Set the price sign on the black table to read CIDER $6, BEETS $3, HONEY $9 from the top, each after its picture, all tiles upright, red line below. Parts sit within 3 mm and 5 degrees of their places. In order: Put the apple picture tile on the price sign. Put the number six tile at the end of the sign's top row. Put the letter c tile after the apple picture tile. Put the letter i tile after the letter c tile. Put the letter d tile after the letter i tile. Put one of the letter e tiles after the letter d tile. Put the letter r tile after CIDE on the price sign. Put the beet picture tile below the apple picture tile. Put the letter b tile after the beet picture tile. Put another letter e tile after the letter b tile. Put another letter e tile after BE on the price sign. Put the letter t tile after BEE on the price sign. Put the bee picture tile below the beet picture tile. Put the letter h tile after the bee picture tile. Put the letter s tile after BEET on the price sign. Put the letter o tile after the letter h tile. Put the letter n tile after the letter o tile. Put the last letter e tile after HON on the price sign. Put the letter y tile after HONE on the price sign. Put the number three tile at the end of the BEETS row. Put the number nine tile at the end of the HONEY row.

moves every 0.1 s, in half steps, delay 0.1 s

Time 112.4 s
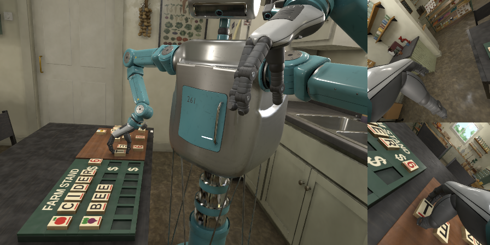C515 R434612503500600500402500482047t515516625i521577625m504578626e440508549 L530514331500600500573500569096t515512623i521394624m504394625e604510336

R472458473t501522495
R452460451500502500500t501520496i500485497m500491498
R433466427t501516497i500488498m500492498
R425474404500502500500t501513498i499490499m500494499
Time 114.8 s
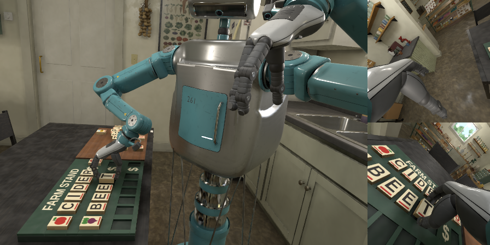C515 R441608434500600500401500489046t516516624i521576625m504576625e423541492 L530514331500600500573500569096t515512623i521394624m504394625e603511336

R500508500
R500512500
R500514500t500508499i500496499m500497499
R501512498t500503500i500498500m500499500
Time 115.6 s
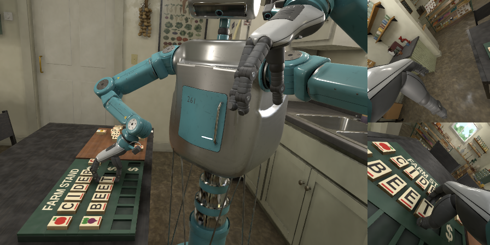C515 R441611434500600500401500489050t516514625i521578625m504578626e424542492 L530514331500600500573500569096t515512623i521394624m504394625e603511336

R499482504t500495500i500506500m500506500
R493472517
R486470535e486470535
R473470565t500499500e485458568
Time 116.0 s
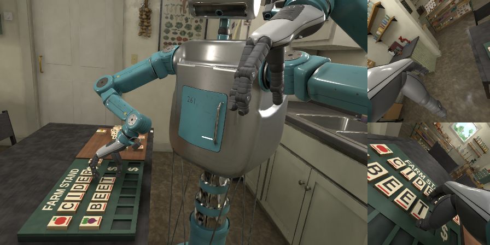C515 R439606437500600500401500489059t515509625i521584625m504584625e422539496 L530514331500600500573500569096t515512623i521394624m504394625e604510336

R464474592500498500500e491448604
R456482612e505438630
R452488626e524426644
R451492630
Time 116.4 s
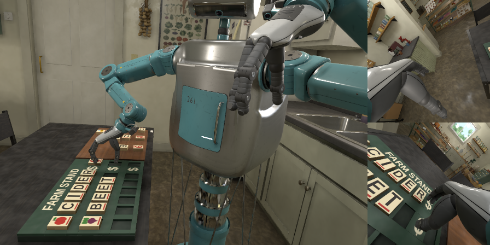C515 R431602460500600500401500488060t515509625i521584625m504584625e424525522 L530514331500600500573500568096t515512623i521394624m504394625e604510336

R450496631
R450498633
R448500633
R448500631500500500500
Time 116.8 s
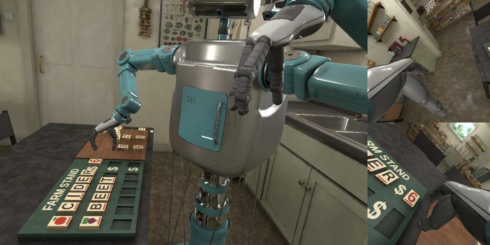C515 R420601488500600500401500488060t515509625i521584625m504584625e438507548 L530514331500600500573500569096t515512623i521394624m504394625e604510336

R448500631e578432562
R448500631500498500500
R449500629
R451498630
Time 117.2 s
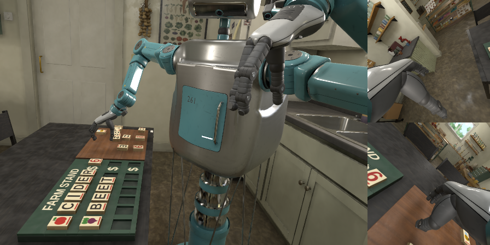C515 R409601516500600500401500487060t515509625i521584625m504584625e453495558 L530514331500600500573500569096t515512623i521394624m504394625e604510336

R451500630
R449502629
R449506629
R451512628
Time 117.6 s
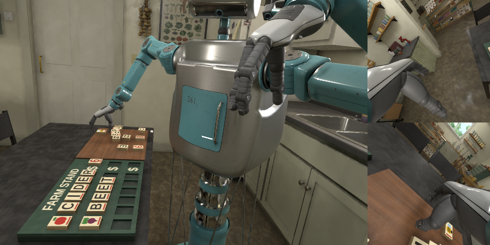C515 R399602544500600500401500487060t515509625i521584625m504584625e461494561 L530514331500600500573500569096t515512623i521394624m504394625e604510336

R453518622
R456524610
R463528593502498501500
R473524567
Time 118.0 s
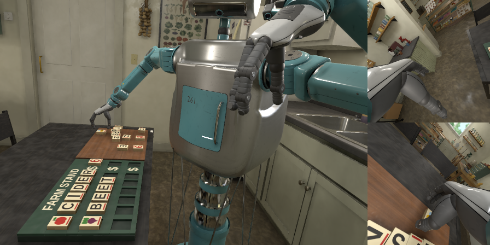C515 R390607568501600500401501486060t515509625i521584625m504584625e463509563 L530514331500600500573500568096t515512623i521394624m504394625e604510336

R482518543
R490510520
hold
hold
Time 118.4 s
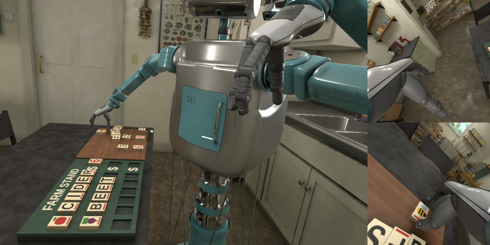C515 R388610574500600500401500486060t515509625i521584625m504584625e462514562 L530514331500600500573500569096t515512623i521394624m504394625e604510336

hold
R499506502e514520502
R501516502e520536502
R501520502e521546500
R500520500t500503500i500497501m500497500e518544497
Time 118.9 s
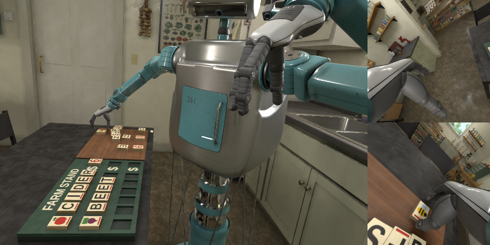C515 R388612574500600500401500486060t515509625i521584625m504584625e465520562 L530514331500600500573500569096t515512623i521394624m504394625e603511336

R500516500500502500500t500505500i500494501m500495500e514530496
R502512501i500495500m500495500e505516497
Rt500504500i500495500m500495500e502506499
R500500500t500504500m500496500
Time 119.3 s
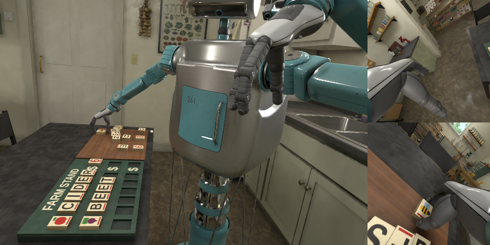C515 R388615574500600500401500487051t516513625i521578626m504579626e467525561 L530514331500600500573500569096t515512623i521394624m504394625e603511336

R498486499t500504500
R501474498t500504499i500496499m500498499
R505464483t500514498i500490498m500495499
R510460465t501522496i500486497m500493498
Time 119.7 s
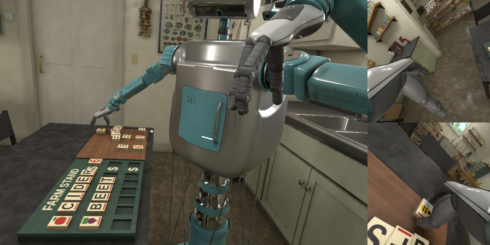C515 R388611574500600500401500487047t516515624i521576625m504577625e467519563 L530514331500600500573500569096t515512623i521394624m504394625e603511336

R513466446t501519497i500488498
R517472432t501517497
R520476422t501514498i500491499m500494499
R522484421t501512498i500492499m500495499
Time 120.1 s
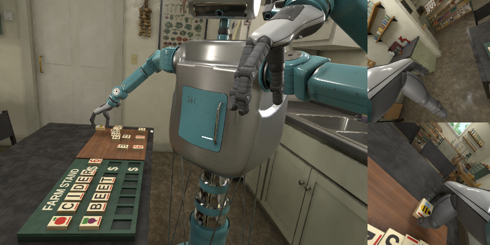C515 R391604561500600500401500487045t515516624i521575625m504576625e463502563 L530514331500600500573500569096t515512623i521394624m504394625e603511336

R524492422t501510499i500493499m500496499
R526494422t501509499e461456475
R533496405500500500500i500494499e464464473
R539496384t500508499
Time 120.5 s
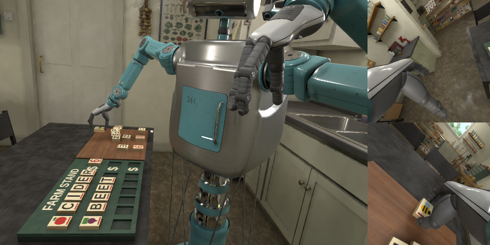C515 R396601544500600500401500487046t516515624i521575625m504576625e453491557 L530514331500600500573500569096t515512623i521394624m504394625e603511336

R545500371
R545500369m500497499
R547500372
R549500370t501510499m500497500
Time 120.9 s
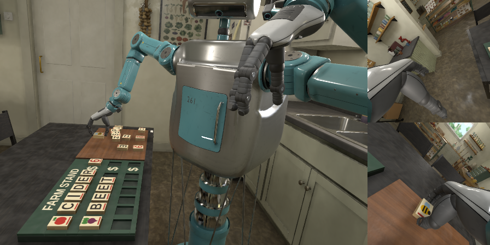C515 R405601516499600500401500487046t516515624i521575625m504576625e445492552 L530514331500600500573500569096t515512623i521394624m504394625e603511336

R549500370
R549500370
R549500372498502499500
R551500373
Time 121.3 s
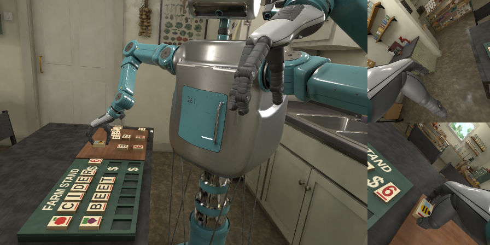C515 R416601488500600500401500487046t516515624i521575625m504576625e436508546 L530514331500600500573500569096t515512623i521394624m504394625e603511336

R553500372500500500500
R553500372t500509499i499495499
R554500374t500508499
R558500375e484604375
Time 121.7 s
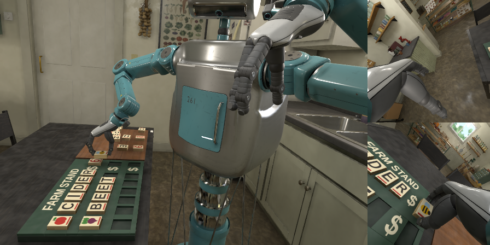C515 R427601461500600500401500488046t516515624i521575625m504576625e429533527 L530514331500600500573500569096t515512623i521394624m504394625e603511336

R559500373t501509499e492588360
R559500373t501510499e506576354
R561500374i500494499e520564356
R565500375e534552358
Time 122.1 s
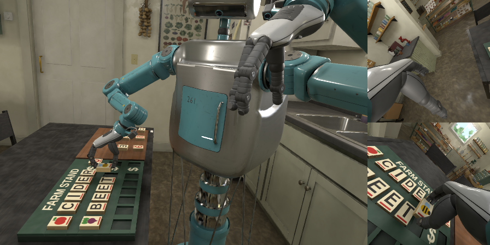C515 R439601434500600500401500488046t516515624i520575625m504576625e429550497 L530514331500600500573500569096t515512623i521394624m504394625e603511336

R566500377t500510499e543540363
R566500377e552528367
R565500379498502499500e561514374
R564500383
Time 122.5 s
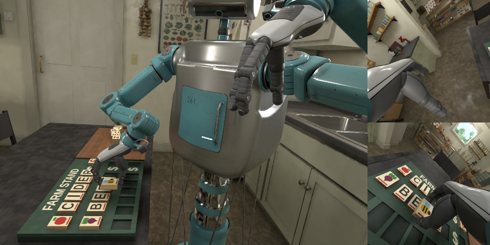C515 R452601407500600500401500488046t516515624i521575625m504576625e440556468 L530514331500600500573500569096t515512623i521394624m504394625e603511336

R559504394
R553508409
R540516432
R525522455
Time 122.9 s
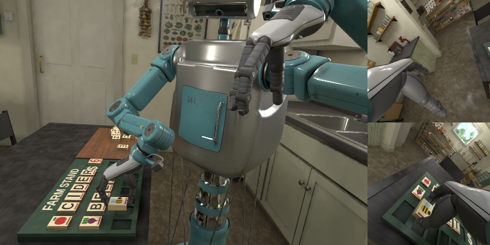C515 R464603386500600500401500489046t516515624i521575625m504576625e453556450 L530514331500600500573500569096t515512623i521394624m504394625e603511336

R512524479
R504522493e506500493
R500516500
hold
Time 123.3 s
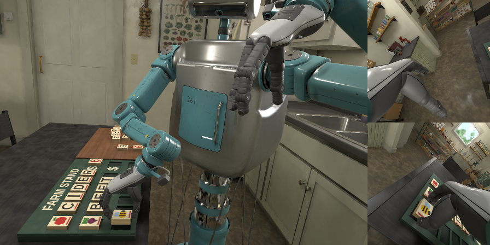C515 R467607382500600500401500489046t516515624i521575625m504576625e456556448 L530514331500600500573500569096t515512623i521394624m504394625e603511336

hold
R500500500
hold
R500504500
R500508500
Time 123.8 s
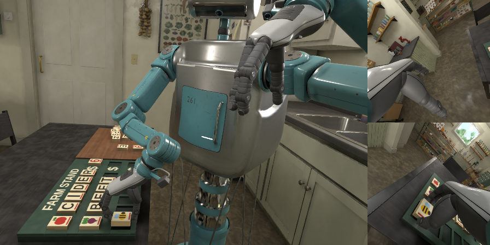C515 R467608382500600499401500489046t516515624i521575625m504576625e456556448 L530514331500600500573500569096t515512623i521394624m504394625e603511336

R500514500
R500516500t500508499i500495500m500497499
R500512500t500503500i500498500m500499500
R500506500t500499500i500501500m500501500
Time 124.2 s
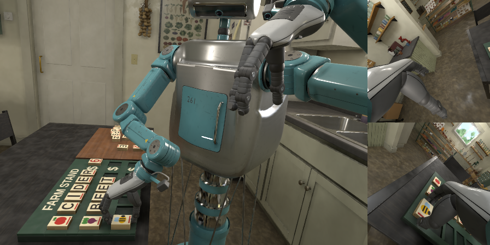C515 R467611382500600500401500489046t516514624i521576625m504576625e457557449 L530514331500600500573500569096t515512623i521394624m504394625e603511336

Rt500499500m500501500
Rt500498500i500502500m500502500
R500492500t500498500i500502500m500503500
R498484501502498501500t500496500i500505500m500506500
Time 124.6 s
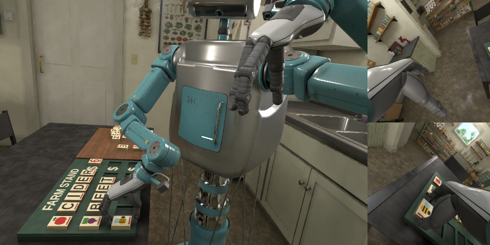C515 R467611382500600499401500489051t516512624i521578625m504578626e457557449 L530514331500600500573500569096t515512623i521394624m504394625e603511336

R490474512502496501500i500506500m500506500
R480470526500494500500
R461470549500488500500
R442474571500482500500e420488575
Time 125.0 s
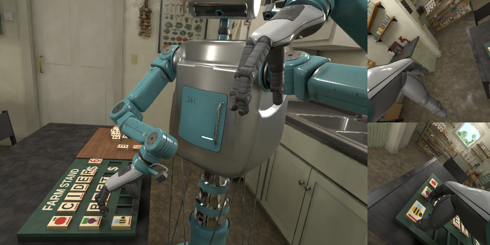C515 R462605388500600500401500484060t516509624i521583625m504584626e449556454 L530514331500600500573500569096t515512623i521394624m504394625e603511336

R431480591500476500500e409480601
R424486605500474500500e411474622
R425492612501472498500e421466640
R428496615502470499500e435452648
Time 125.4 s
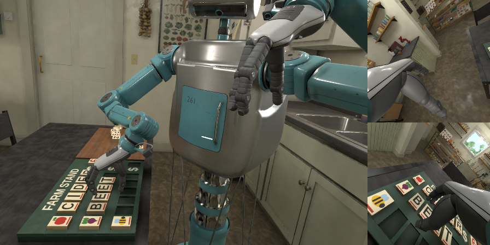C515 R447601409500600499406500465060t516509624i521583625m504584626e431551480 L530514331500600500573500569096t515512623i521394624m504394625e603511336

R433500620502470501500e452440655
R436500623500470500500e469428660
R440500624500470500500e488414661
R444500625500470500500
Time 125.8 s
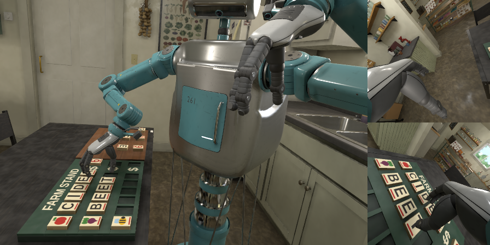C515 R434601435500600500417500445060t516509624i521583625m504584626e424535514 L530514331500600500573500569096t515512623i521394624m504394625e603511336

R449500627500470500500
R455500631500470500500
R459500632500468500500
R464500633500468500500
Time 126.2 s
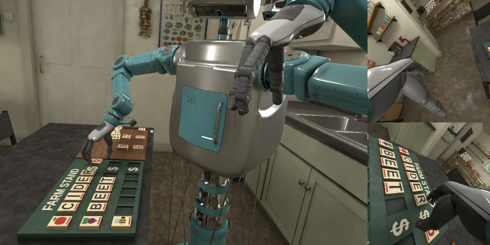C515 R424601463500600500432499427060t516509624i521583625m504584626e433513542 L530514331500600500573500569096t515512623i521394624m504394625e603511336

R471500633500468500500
R477500633500468500500
R485500635501468498500
R492500637501468498500
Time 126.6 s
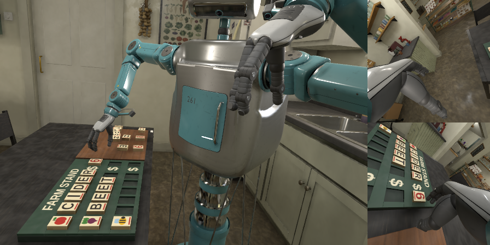C515 R419601491499600500451499413060t516509624i521584625m504584626e446496554 L530514331500600500573500569096t515512623i521394624m504394625e603511336

R501500637501468498500e578490547
R507502635501468498500e565498535
R510504634501468498500
R514506633500468500500
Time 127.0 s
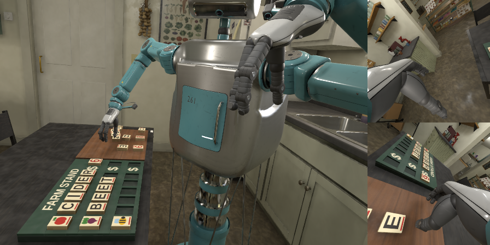C515 R420601521500600500473500404060t516509624i521583625m504584626e461496562 L530514331500600500573500568096t515512623i521394624m504394625e604510336

R519510630500468500500
R525516625501470498500
R526524613501474498500e501534502
R524528598500476500500e494544500
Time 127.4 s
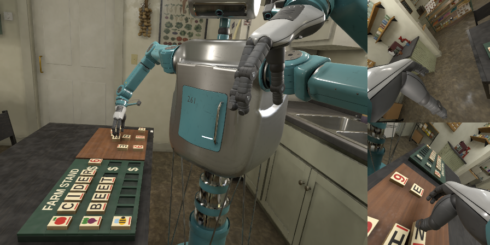C515 R425605548500600499494499400060t516509624i521584625m504584626e464501564 L530514331500600500573500569096t515512623i521394624m504394625e604510336

R519526574502482501500e492536498
R514522547502488499500
R507514525
hold
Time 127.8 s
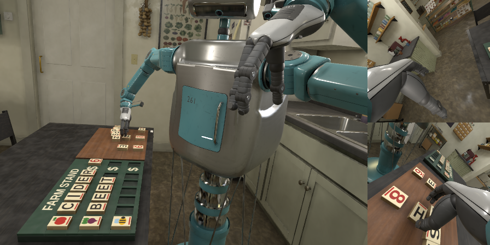C515 R428609559500600499504499400060t516509624i521584625m504584626e463507563 L530513331500600500573500569096t515512623i521394624m504394625e603511336

R500500500502500501500
hold
hold
R499506502e519522507
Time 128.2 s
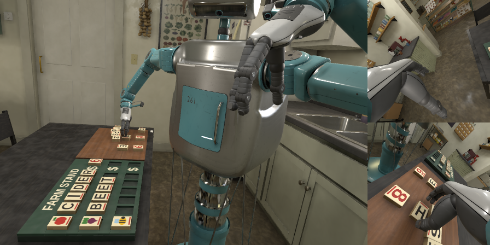C515 R428609559500600500504500400060t516509624i521584625m504584626e463507563 L530514331500600500573500569096t515512623i521394624m504394625e603511336

R501516502e540542511
R502522501e538550507 Le498500499
R500522500t500504500i500497500m500497500e527544501
R500518500t500507500i500495500m500495500e517530499
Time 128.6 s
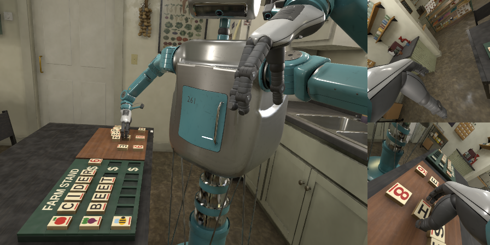C515 R428613559500600500504500400059t516510624i521583625m504583626e470516564 L530514331500600500573500569096t515512623i521394624m504394625e603511336

R500512500m500495500e509518498
Rt500505500i500495500m500495500e502506499
R500498500t500502500i500498500m500499500
R500486500t500514498i500491499m500496499
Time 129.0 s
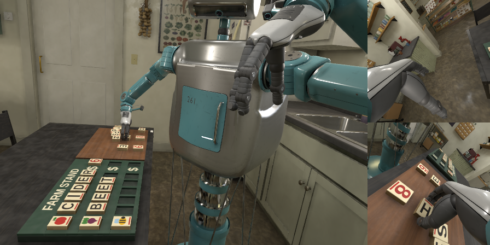C515 R429615559500600500504500400048t516515624i521578625m504578626e471519564 L530513331500600500573500569096t515512623i521394624m504394625e603511336

R501474496t501525495i500485497m500492498
R505466483500496500500t502526494i500484497m500491498
R508460463500490500500t502523495m500490498
R515460432500480500500t501519496i500487498m500492498
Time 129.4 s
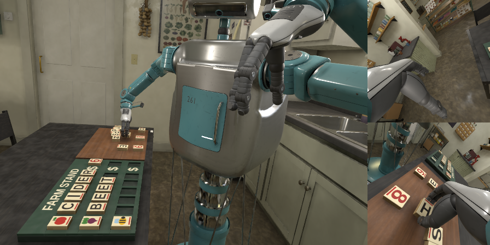C515 R429608556500600500508500400044t515518624i521577625m504577625e473512566 L530514331500600500573500569096t515512623i521394624m504394625e603511336

R523464403498472499500t501515498i500489499m500494499
R528474379498466499500t501513498i500491499m500495499e490466499
R531482368498462499500t501511499i500492499e477476493
R532490364500460500500t501509499i500494499m500496499e458482488
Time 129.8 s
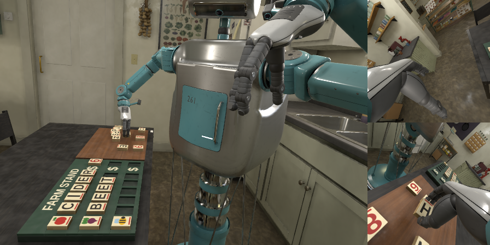C515 R435602532500600500531500405045t515517624i521577626m504577625e471503566 L530513331500600500573500569096t515512623i521394624m504394625e603510336

R533494362498460499500t501508499i500495499m500497499e436494478
R533496362498460499500t501507499i500496499e421502469
R534498364498460499500e412514458
R532498364498460499500t500509499i499495500e403524446
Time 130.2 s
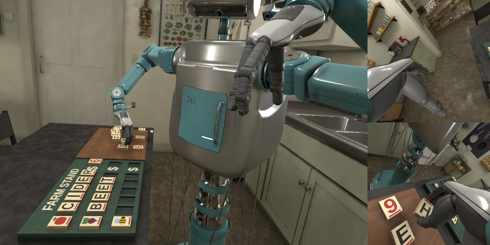C515 R442601502500600500558501418046t516516624i521577625m504577625e455503559 L530513331500600500573500569096t515512623i521394624m504394625e603511336

R533500362498460499500t500512498i499493499m500496499
R533500362500460500500t500513498i500492499
R532498364500460500500
R532498364498460499500t501511498i500493499
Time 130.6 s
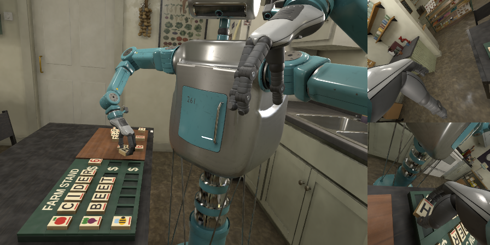C515 R448601473500600501580501439045t516516624i521577625m504577625e432511541 L530514331500600500573500569096t515512623i521394624m504394625e603511336

R533500362498460499500e415534353
R533500362500460500500t501511499e429526339
R532498364500460500500m500496500e452524333
R533498362498460499500e475524333
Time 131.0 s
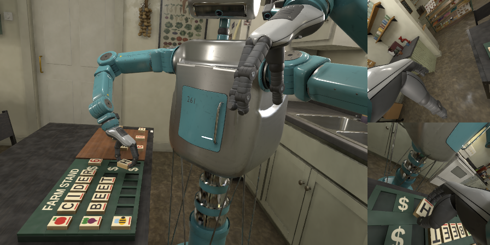C515 R455601443500600501594500465046t516516624i521577625m504577625e417517507 L530514331500600500573500569096t515512623i521394624m504394625e603511336

R533500362498460499500e495524334
R534502366500462500500t500510498i500494499
R533502370500462500500t500509499m500497499
R531504382498466499500t500508499i500495499
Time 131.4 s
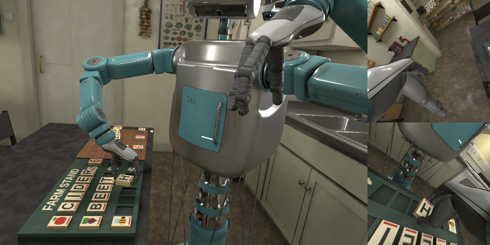C515 R461601414500600501600500494046t516516624i521577625m504577626e419523473 L530514331500600500573500569096t515512623i521394624m504394625e603511336

R526510401498472499500
R518518430498480501500t500510499
R511522455498488501500t500511499i500494500
R504524478m500496499
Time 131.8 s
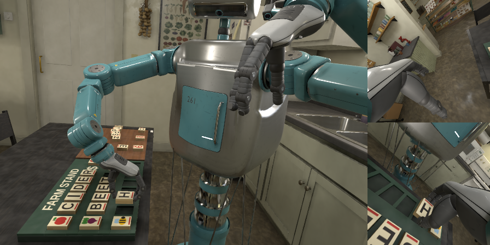C515 R466605398500600500599500510046t516516624i521577625m504577625e429528454 L530514331500600500573500569096t515512623i521394624m504394625e603511336

R500522492500498500500i500493499
R498514499
Rt500509498i500494499m500497499
Rt501509499
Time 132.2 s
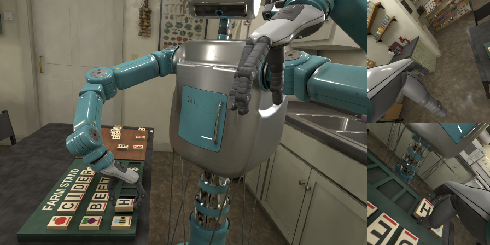C515 R466608397501600500599499511046t515516624i521577625m504577625e430530453 L530514331500600500573500569096t515512623i521394624m504394625e603511336

hold
R500502500t501511499m500496500
R500506500t501512498i500493499
R500510500
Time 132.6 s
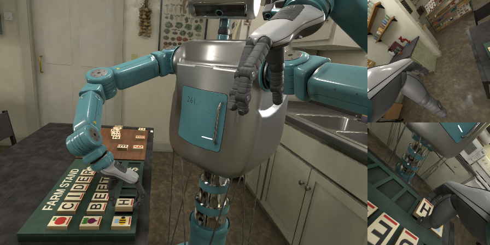C515 R466608397500600500599500511046t516516624i521577625m504577626e430530453 L530514331500600500573500569096t515512623i521394624m504394625e603511336

R500514500t500510498i500494499
R500516500t500507499i500495499m500497499
R500512500t500503500i500498500m500499500
Rt500500501i500501500m500501500
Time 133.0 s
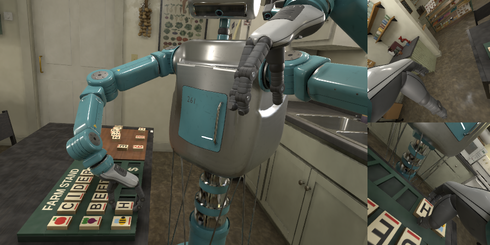C515 R466611397500600500599500511046t516515624i521577625m504577626e432532452 L530514331500600500573500569096t515512623i521394624m504394625e603511336

Rt500499500i500502500m500502500
Rt500499500i500502500m500502500
R500492500t500498500i500502500m500503500
R499480504t500495500i500505500m500506500
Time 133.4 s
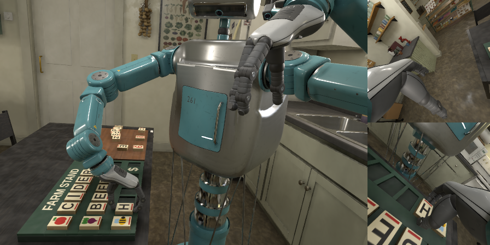C515 R466611397500600500599500511051t516514625i521579625m504580626e431531453 L530514331500600500573500569096t515512623i521394624m504394625e603511336

R491472516i500505500
R482470532
R469472560
R457474586
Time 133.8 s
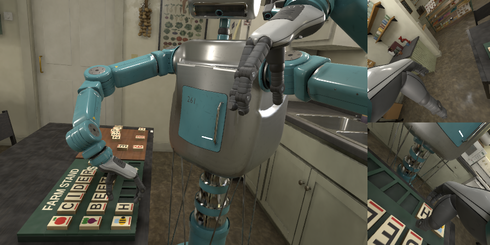C515 R462605404500600500599500511060t515510625i521584625m504585626e425527460 L530514331500600500573500569096t515512623i521394624m504394625e603511336

R449480608500498500500
R445486620
R444492623500496500500
R444496623e481474611
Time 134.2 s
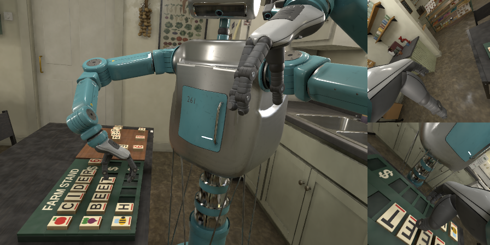C515 R451601429500600499599500512060t516509625i521584625m504585626e417521484 L530514331500600500573500569096t515512623i521394624m504394625e603511336

R446500624
R448500625502498499500
R451500628
R453502628502496501500
